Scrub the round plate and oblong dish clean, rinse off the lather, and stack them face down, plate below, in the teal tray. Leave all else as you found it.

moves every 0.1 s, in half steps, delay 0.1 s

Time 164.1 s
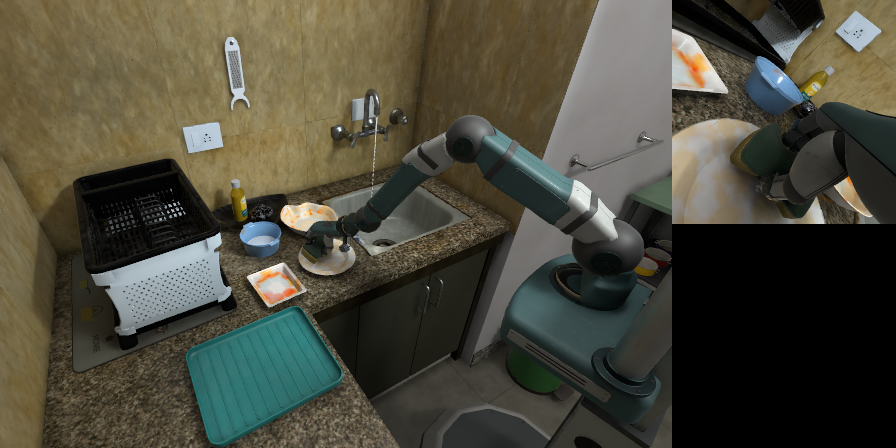C535 R482684475476596515418472550032t516522625i522570626m504569626e567572428

R474512451502490499500
R494512487500498500500
R517512525500506500500
R530512548499510498500
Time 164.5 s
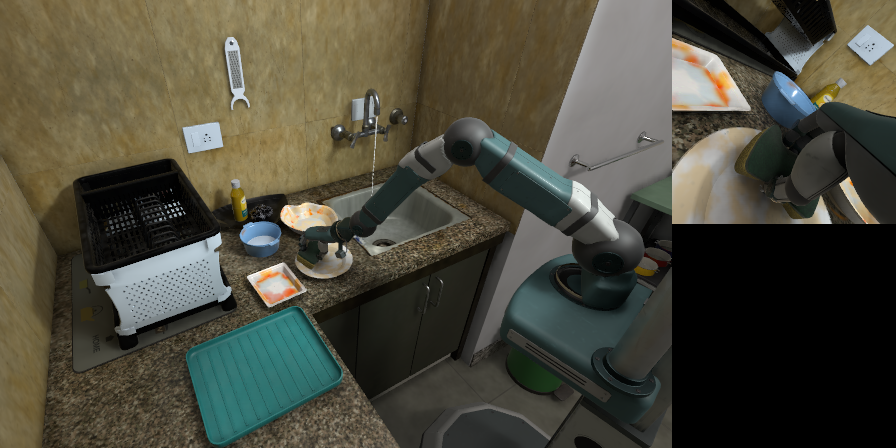C535 R478684469476596514416472546032t514522624i521570626m504570626e565572425

R530512548499510498500
R510512513500502500500
R486512473500494500500
R473512450502490499500
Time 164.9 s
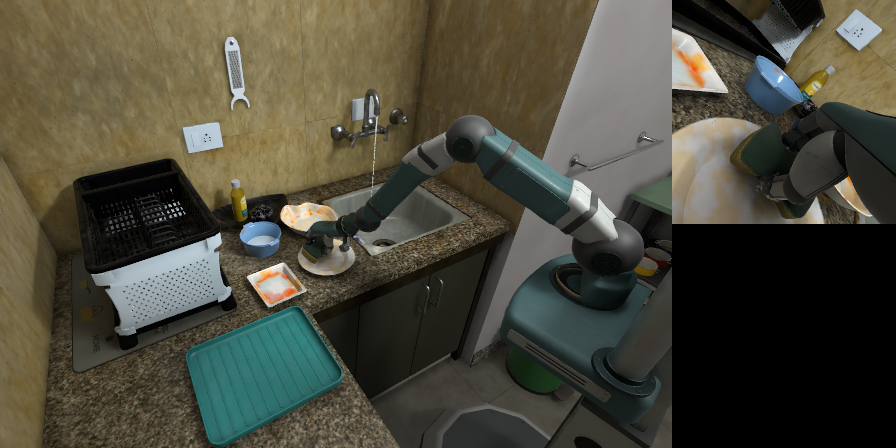C535 R482684475476596515418472550032t516523625i522570626m504570626e567572428

R473512450500490500500
R494512487500498500500
R517512525499506498500
R530512548499510498500
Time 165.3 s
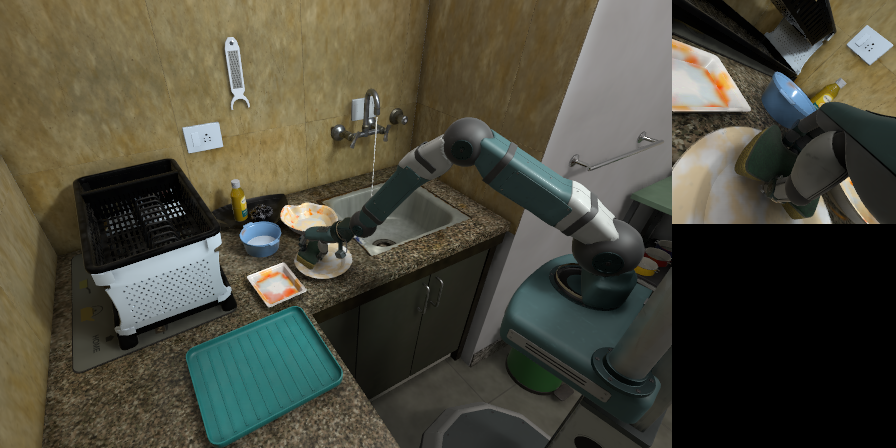C535 R478684469476596514416472546032t513523624i521570626m504570626e565572425

R530512548500508500500
R510512513500502500500
R487512474500494500500
R474512451502490499500
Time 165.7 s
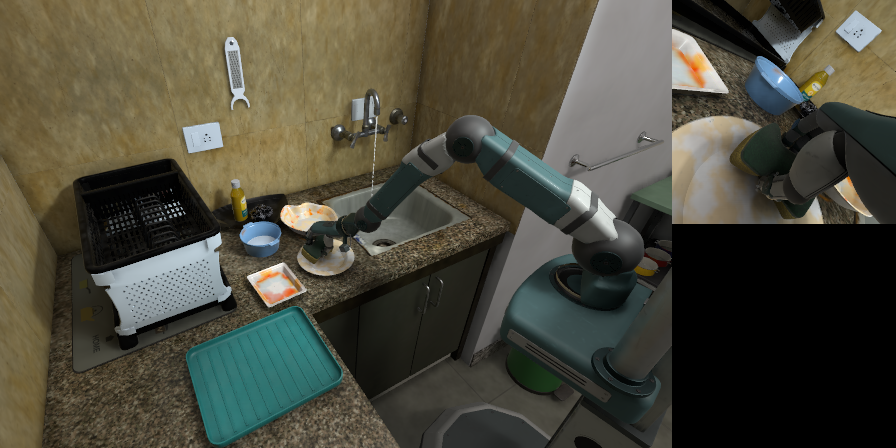C535 R482684475476596515418472550032t516523625i522570626m504570626e567572428

R474512451500490497500
R493512485499498498500
R516512523500506500500
R530512548500510500500
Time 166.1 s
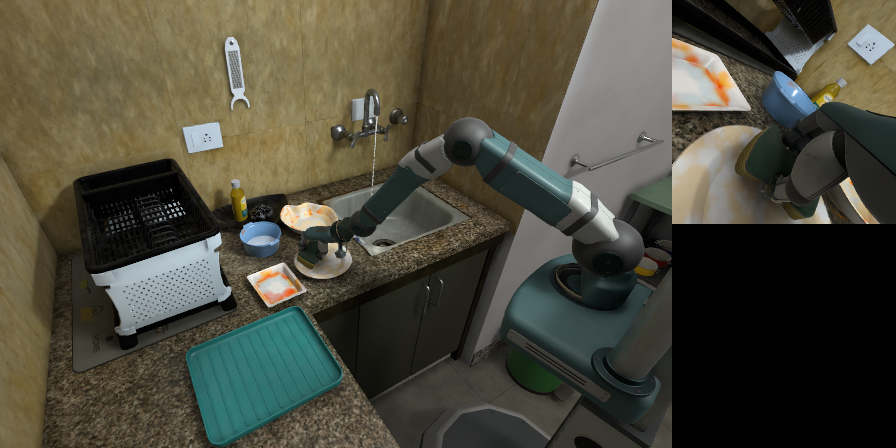C535 R478684469476596514415472546032t513522624i521570626m504570626e565572425

R530512548500510500500
R510512513500502500500
R486512473502494499500
R474512451500490497500
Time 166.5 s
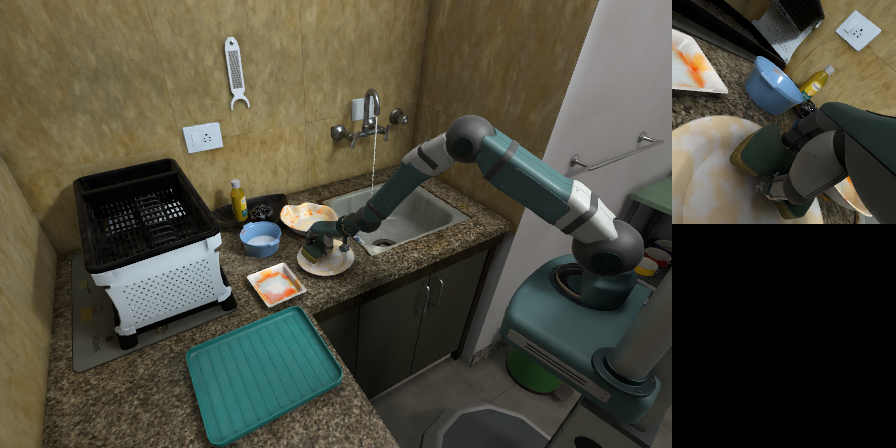C535 R482684475476596515418472550032t516523625i522570626m504570626e567572428

R474512451499490498500
R493512485500498500500
R517512525500506500500
R530512548500510500500
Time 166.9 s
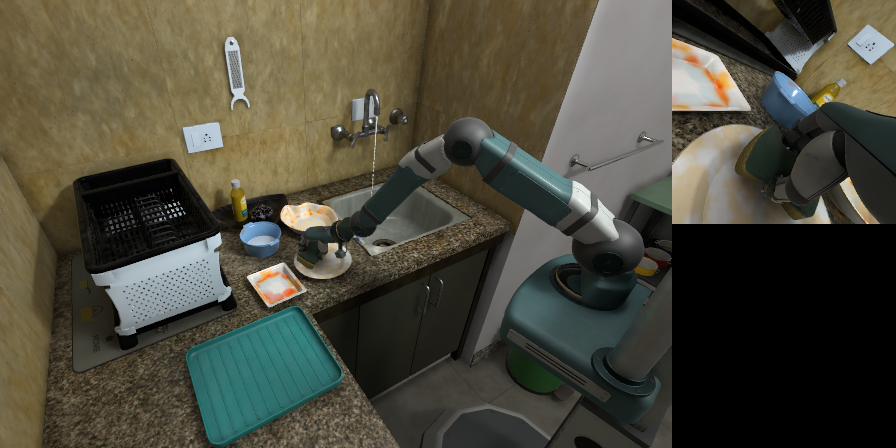C535 R478684469476596514415472546032t513523624i521570626m504570626e565572425

R530512548500510500500
R510512513499502498500
R489504476499494498500
R486466473
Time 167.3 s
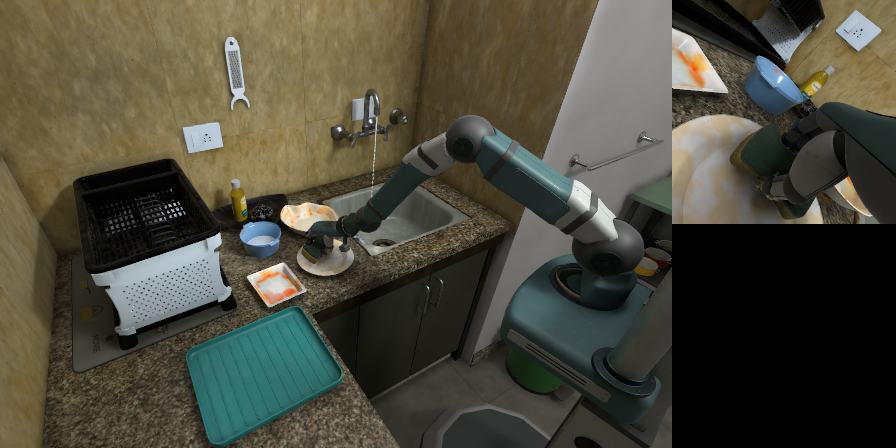C535 R482684475476596514418472550032t516523625i522570626m504570626e567572428

R493426485
R500434497
hold
hold
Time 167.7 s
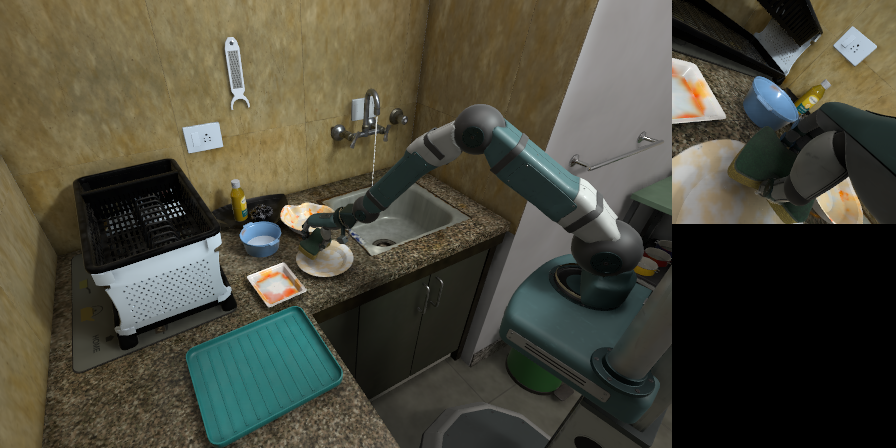C535 R481673472476596514417473548036t515519625i522570626m504570626e570565425

hold
hold
hold
R500500500
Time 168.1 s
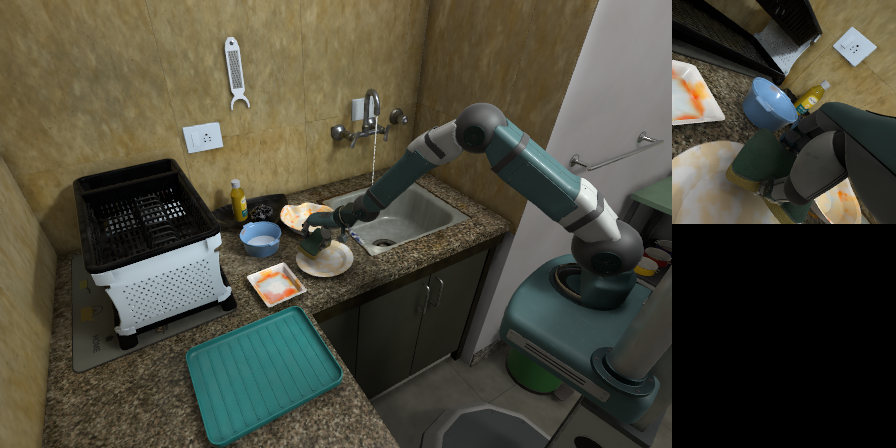C535 R481673472477596514417473548036t515519625i522570626m504570626e570565424

R500498500
R504470502500500500500
R511436504499500498500
R537430509495504491500
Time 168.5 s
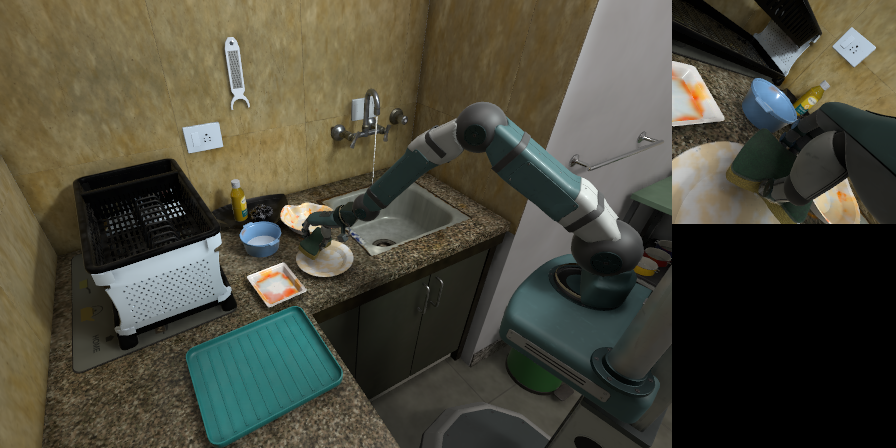C535 R481671472477596514417473548036t515519625i522570626m504570626e571563424

R568444518490508485500
R588460525487512480500
R592466527485514478500
R595468527484514480500
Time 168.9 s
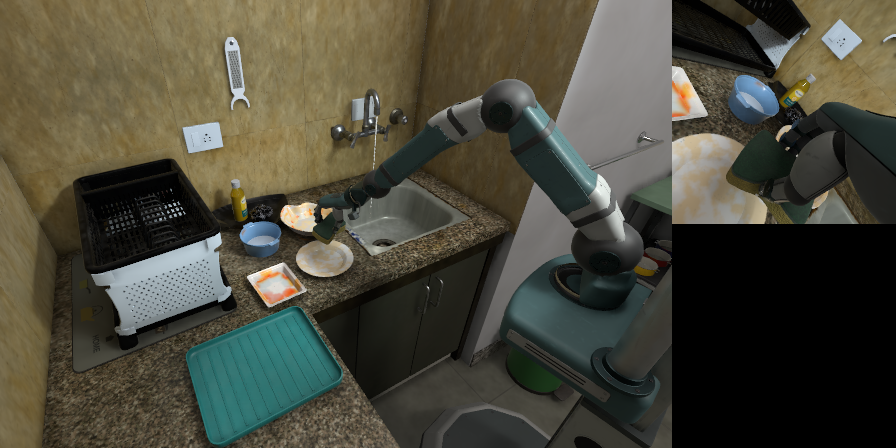C535 R493659475486599509417483554036t515519625i522570626m504570626e580552422

R594468528485514481500
R565478520489510486500
R529492511
hold
